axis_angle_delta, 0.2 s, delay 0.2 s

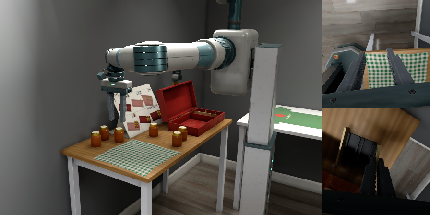R 632 -700 147, 2 1 -100, 21 -98 -1, 4. L 428 450 300, 0 0 -100, 100 -4 0, 46. Base. Camera -277 1526 700, 41 -87 -26, -91 -42 1

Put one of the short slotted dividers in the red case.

right position: -7.0 -7.3 4.3; rotation: -0.06 0.01 1.00 33.3; gripper: 0.0
left position: -0.1 0.0 0.0
base: 0.0 0.0 0.0
